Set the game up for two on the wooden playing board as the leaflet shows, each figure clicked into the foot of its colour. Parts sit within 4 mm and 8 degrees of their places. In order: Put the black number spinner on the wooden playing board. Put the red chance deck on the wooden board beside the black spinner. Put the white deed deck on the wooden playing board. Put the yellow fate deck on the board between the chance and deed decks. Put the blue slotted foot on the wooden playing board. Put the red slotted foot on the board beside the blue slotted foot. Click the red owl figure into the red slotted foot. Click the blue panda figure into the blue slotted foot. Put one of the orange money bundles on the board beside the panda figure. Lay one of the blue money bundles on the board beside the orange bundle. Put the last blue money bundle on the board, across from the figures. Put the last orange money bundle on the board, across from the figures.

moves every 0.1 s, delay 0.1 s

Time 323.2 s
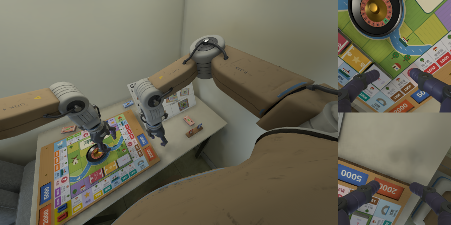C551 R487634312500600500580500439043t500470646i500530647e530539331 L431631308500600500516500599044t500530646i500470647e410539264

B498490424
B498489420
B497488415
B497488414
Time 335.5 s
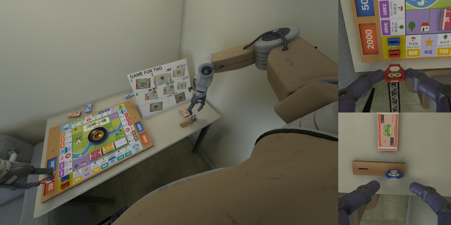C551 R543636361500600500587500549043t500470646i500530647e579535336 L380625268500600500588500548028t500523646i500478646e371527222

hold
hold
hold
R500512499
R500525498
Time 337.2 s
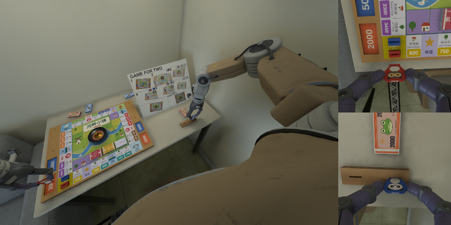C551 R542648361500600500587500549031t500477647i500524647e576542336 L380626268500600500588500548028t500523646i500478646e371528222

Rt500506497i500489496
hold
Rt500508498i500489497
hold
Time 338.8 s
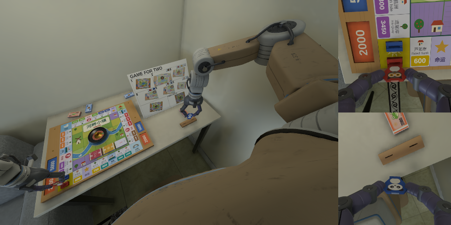C551 R528625343500600500600500491027t500479646i500523646e575531336 L380641268500600500588500548028t500523646i500478646e372537226

R467499454500539500500
R467498454500539500500
R468499455499538501500e458499500
R470499459499536501500e459498498
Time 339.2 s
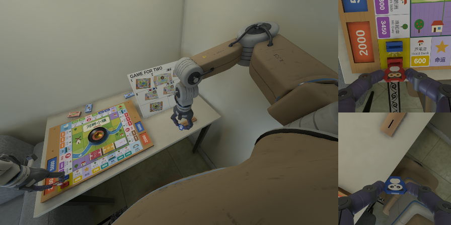C551 R514625324500600500580500440027t500479646i500523646e559532338 L380641268500600500588500548028t500523646i500478646e372537226

R482499473499524500500e471498497
R494499489e490502499
Re498500499
hold
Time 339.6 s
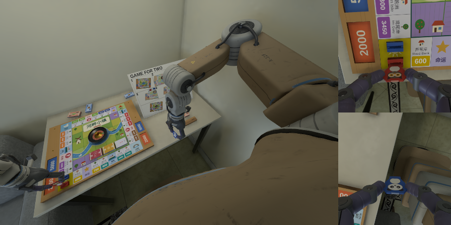C551 R509625318500600499566499425027t500479646i500523646e552531337 L380641268500600500588500548028t500523646i500478646e372537226

hold
hold
hold
hold
R502499500
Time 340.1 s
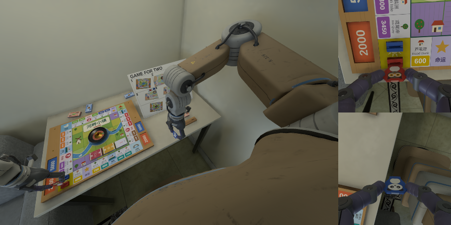C551 R509626318500600499566499425027t500479646i500523646e552532337 L380641268500600500588500548028t500523646i500478646e372537226

hold
hold
hold
L501501499500499500500t500478490i500530487
L501503500500498500500t500475489i500534484
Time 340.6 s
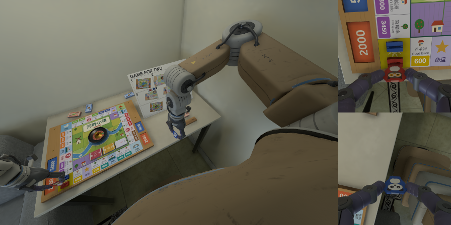C551 R509626318500600499566499425027t500479646i500523646e553532337 L380641268500600500588500548028t500522645i500478646e372537226

L501505500t500475488i500535483
L501505500t500475489
L502505499e501508501
L502505499e500512499
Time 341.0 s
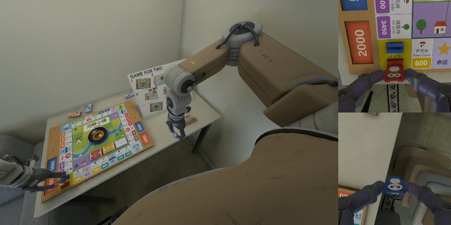C551 R509626318500600499566499425027t500479646i500523646e553532337 L380644268500600500587500549027t500521645i500478646e372539226

L501506499
L500507499
hold
hold
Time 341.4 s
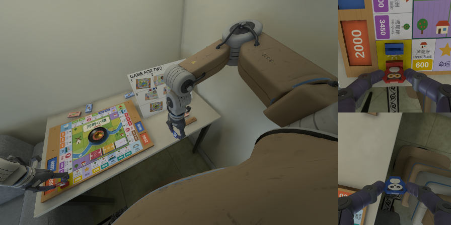C551 R509626318500600499566500425027t500479646i500523646e552532337 L380646268500600500587500549026t500521645i500478646e372542226

hold
L500498498
L500494498
L501495499
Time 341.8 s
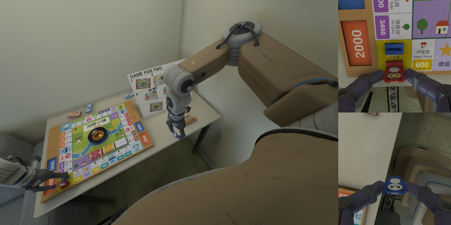C551 R509626318500600499566499425027t500479646i500523646e552532337 L380645268500600500587500549027t500521645i500478646e372541226

R501498499 L501496499
hold
hold
hold
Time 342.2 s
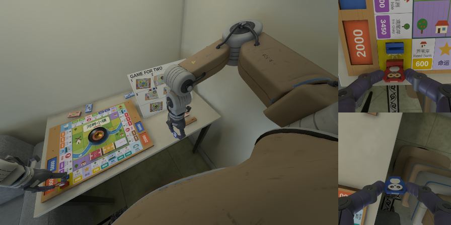C551 R509625318500600499566499425027t500479646i500523646e553532337 L380644268500600500587500549027t500521645i500478646e372541225

hold
L501498500
hold
L502498500
hold
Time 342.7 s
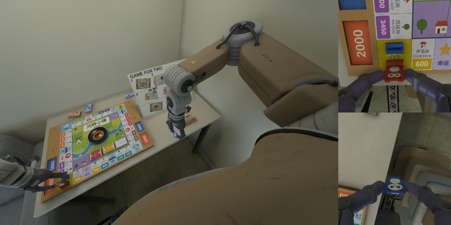C551 R509625318500600499566499425027t500479646i500523646e553532337 L380644268500600500587500549027t500521645i500478646e372541226

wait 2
L501500499t500487496i500519494
R501499500 L501501499t500501500i500501500
Lt500502500i500498500
L501497500t500504500i500496500
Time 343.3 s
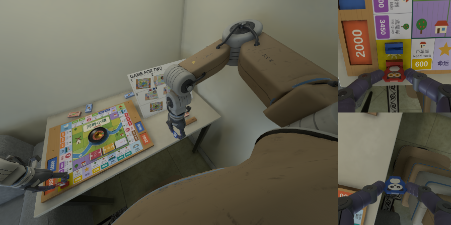C551 R509625318500600499566499425027t500479646i500523646e553532337 L381645268500600500587500549030t500523645i500477647e372541226

L501489500t500506500i500494500
L501479499t500506501
L501472499
L501471499
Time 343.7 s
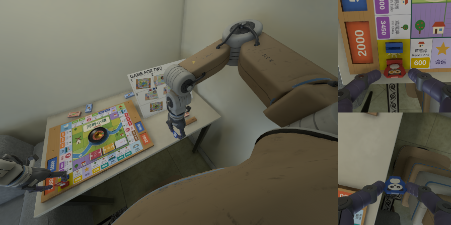C551 R509626318500600499566499425027t500479646i500523646e553532337 L381640268500600500587500549042t500530646i500471647e371537224

L501481499
L501492499
hold
hold
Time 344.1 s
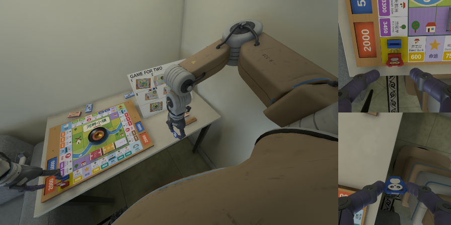C551 R509626318500600499566499425027t500479646i500523646e553532337 L380634268500600500587500549043t500530646i500470647e371535223

hold
hold
B500500502
B502500507
B504500515
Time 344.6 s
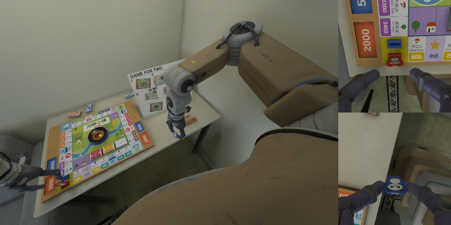C551 R509626318500600499566499425027t500479646i500523646e552532338 L380634268500600500587500549043t500530646i500470647e371535223

B505499523
B507499530
L501498499 B509499538
B511499546
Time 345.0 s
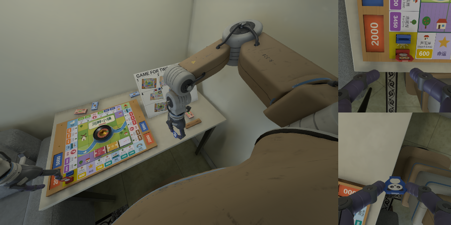C551 R509626318500600499566499425027t500479646i500523646e550532339 L380634268500600500587500549043t500530646i500470647e370535222

B512498552
B514498558
B516498565
B517498569
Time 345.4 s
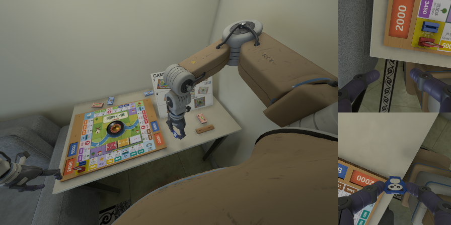C551 R509626318500600499566499425027t500479646i500523646e550532339 L380634268500600500587500549043t500530646i500470647e370535221

B518498575
B518499578
B519499581
B521498585
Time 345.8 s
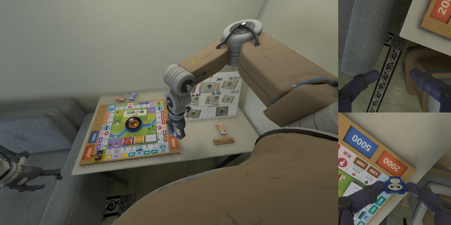C551 R509626318500600499566499425027t500479646i500523646e549532340 L380634268500600500587500549043t500530646i500470647e370535220

B521498587
B521498589
B521498589
B522498589
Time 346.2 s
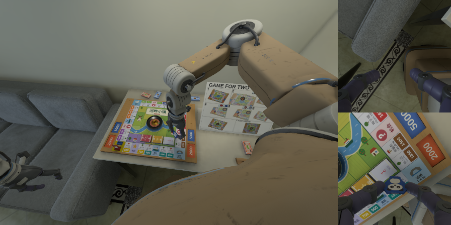C551 R509626318500600499566499425027t500479646i500523646e549532340 L380634268500600500587500549043t500530646i500470647e370535220

B521499588
B520499584
B519498581
B519498578
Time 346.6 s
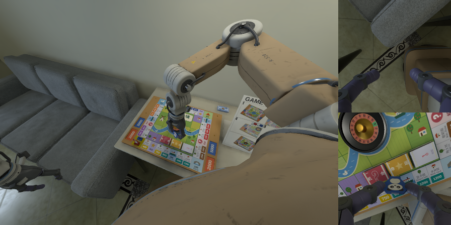C551 R509626318500600499566499425027t500479646i500523646e549532340 L380634268500600500587500549043t500530646i500470647e371535220

B518498574
B517498571
B516498567
B514499560
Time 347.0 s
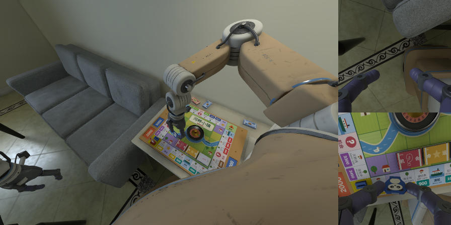C551 R509626318500600499566499425027t500479646i500523646e550532339 L380634268500600500587500549043t500530646i500470647e371535221

B513499554
B511499547
B509499540
B508499533
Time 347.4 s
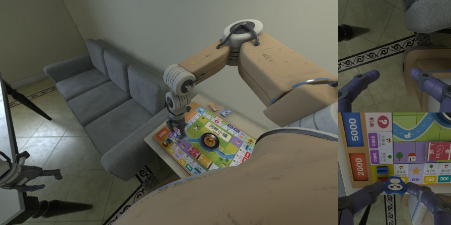C551 R509626318500600499566499425027t500479646i500523646e551532338 L380634268500600500587500549043t500530646i500470647e371535221

B506499525
B504499516
B502500509
hold
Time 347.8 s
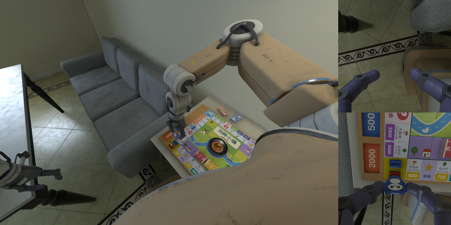C551 R509626318500600499566499425027t500479646i500523646e553532337 L380634268500600500587500549043t500530646i500470647e371535223

hold
hold
hold
R504510500500501500500
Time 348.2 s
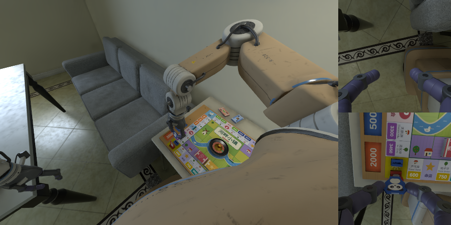C551 R509625318500600499566499425027t500479646i500523646e553532337 L380634268500600500587500549043t500530646i500470647e371535223

R508521500
R508527500500502500500
R506527500
R503523500
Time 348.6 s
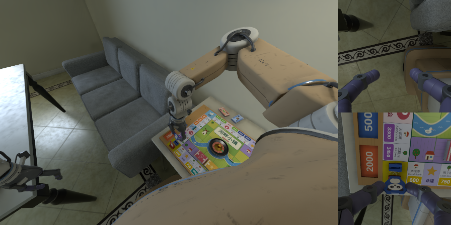C551 R511634318500600499565499424027t500479646i500523646e553539338 L380634268500600500587500549043t500530646i500470647e371535223

R502518500
R501510499
R501503499
hold
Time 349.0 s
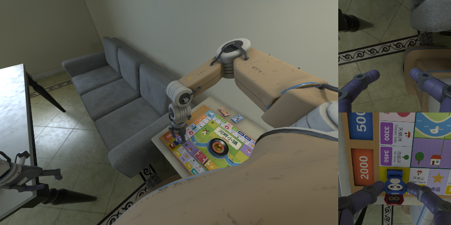C551 R512641318500600499564499424027t500479646i500523646e553543337 L380634268500600500587500549043t500530646i500470647e371535223

hold
R501501499500501500500t500519493i500473490
R501504500t500525489i500465484
R501505500500501500500t500526488i500464482
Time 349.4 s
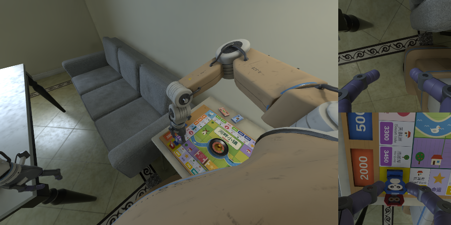C551 R512642319500600499564499423027t500479646i500522646e553544337 L380634268500600500587500549043t500530646i500470647e371535223

R501505499i500463482
R501505499
R501506499
R501507499
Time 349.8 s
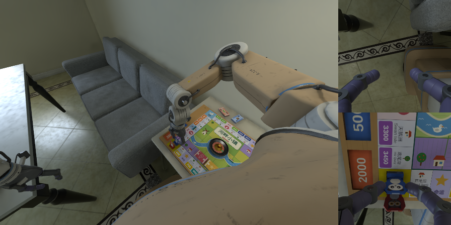C551 R512645319500600499563499423026t500479645i500523646e553546337 L380634268500600500587500549043t500530646i500470647e371535223

R501507499
hold
hold
hold
R502498500
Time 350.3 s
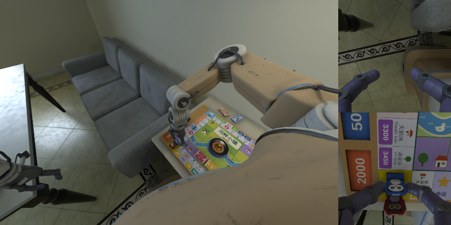C551 R512646319500600499564499423026t500480645i500523646e553547337 L380634268500600500587500549043t500530646i500470647e371535223

R502494499
R502495499
R501496499
hold
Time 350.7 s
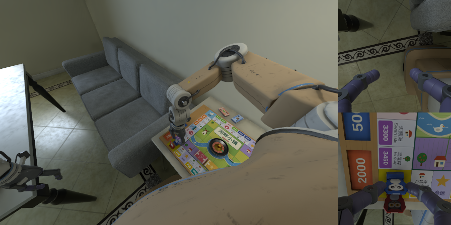C551 R512645319500600499563499423026t500480645i500523646e553546337 L380634268500600500587500549043t500530646i500470647e371535223

hold
R501500499t500522490i500466484
R501502500t500510497i500483495
Rt500499500i500500501
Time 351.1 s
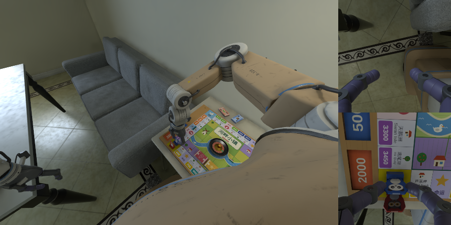C551 R512645319500600499563499423027t500480645i500523646e553546337 L380634268500600500587500549043t500530646i500470647e371535223

R501498499t500498500i500502500
R501488499t500496500i500504500
R502477500t500493500i500506499
R505463503t500493500e510472503
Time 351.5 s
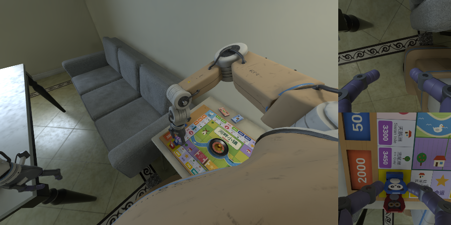C551 R512642319500600499564499423034t500475646i500526647e554543337 L380634268500600500587500549043t500530646i500470647e371535223

R512455507500503500500i500503500e518466502
R526461516500519500500e535471501
R538474524500537500500
R546490529500547500500
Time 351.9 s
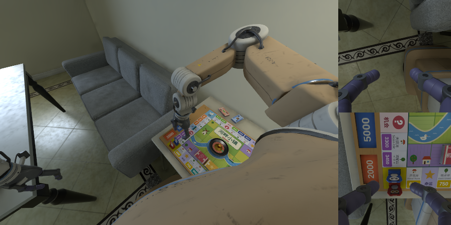C551 R519627323499600500549500413044t500469646i500530647e567533338 L380634268500600500587500549043t500530646i500470647e371535223

R548496531500549500500
R549499532500549499500
R548499531500548499500
R547499530500547500500
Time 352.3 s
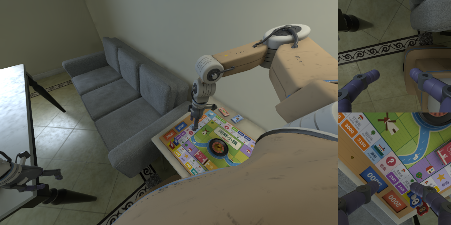C551 R538626336499600499481499402044t500469646i500530647e589534333 L380634268500600500587500549043t500530646i500470647e370535223

R547499530500547500500
R547499530500548499500
R548499531500549499500e523500486
R548498531501549499500
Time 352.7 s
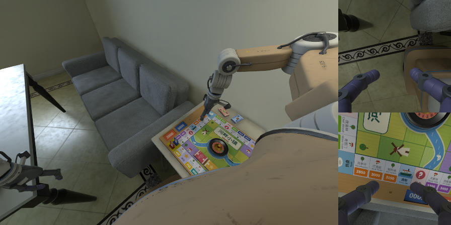C551 R558626349499600499423499436044t500469646i500530647e603535325 L380634268500600500587500549043t500530646i500470647e370535223

R546498530501547499500
R546498530501547499500
R547499531501548499500
R546499530501547499500
